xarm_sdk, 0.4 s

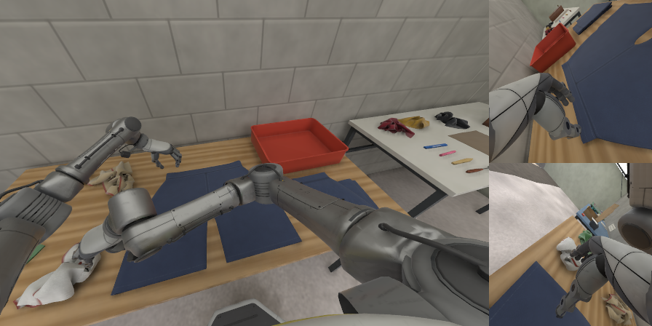R 383 299 122, 14 11 -98, -9 99 10, 104, tips 9 -10 133, 25 112 135, 6 113 135, -11 113 131. L 758 189 95, 5 0 -100, -9 100 0, 51, tips 13 -17 134, 25 -84 135, 6 -84 135, -11 -85 131. Base. Head -14 43. Camera 137 -18 631, 70 -18 -69, -25 -97 0
right.set_servo_cartesian([382.6, 298.9, 122.1, 174.1, 8.6, -175.6])
right.set_gripper_position(850)
right.move_thumb(8.8, -10.0, 133.1)
right.move_index(24.9, 112.3, 134.9)
right.move_middle(6.5, 112.7, 135.3)
right.move_ring(-11.4, 113.1, 131.3)
left.set_servo_cartesian([757.9, 188.9, 95.0, -179.9, 3.0, -174.7])
left.set_gripper_position(414)
left.move_thumb(13.1, -17.2, 134.3)
left.move_index(24.8, -83.6, 135.3)
left.move_middle(6.4, -84.3, 135.3)
left.move_ring(-11.2, -84.6, 131.3)
base.move(0.0, 0.0, 0.0)
head.move(-14.2, 43.1)

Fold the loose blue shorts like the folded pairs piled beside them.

right.set_servo_cartesian([351.3, 293.9, 111.6, 180.1, 0.0, -179.6])
right.move_thumb(8.8, -9.9, 133.1)
right.move_index(24.9, 112.2, 134.9)
right.move_middle(6.5, 112.7, 135.4)
right.move_ring(-11.4, 113.0, 131.4)
left.set_servo_cartesian([757.8, 188.8, 94.6, -180.0, 3.0, -174.7])
left.set_gripper_position(412)
left.move_thumb(13.1, -18.1, 133.8)
left.move_index(24.7, -84.5, 135.5)
left.move_middle(6.4, -84.3, 135.4)
left.move_ring(-11.2, -84.5, 131.3)
base.move(0.1, 0.0, 0.0)
